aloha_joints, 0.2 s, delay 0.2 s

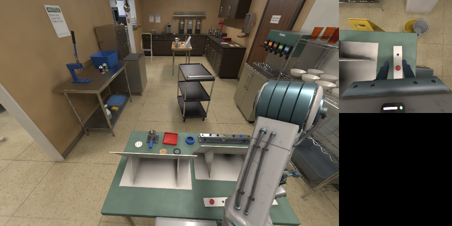R joints 17 28 -30 139 30 -3 10, 310 -313 120, 6 -40 -92, -99 -15 0, 37. Torso joints 610. Base. Camera 10 155 795, 79 4 -61, 5 -100 0
[0.289, 0.487, -0.527, 2.430, 0.515, -0.047, 0.178, 0.33, 0.610, 0.000, 0.000, 0.000]

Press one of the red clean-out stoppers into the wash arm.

[0.508, 0.622, -0.239, 2.482, 0.470, -0.288, 0.276, 0.33, 0.610, 0.000, 0.000, 0.000]
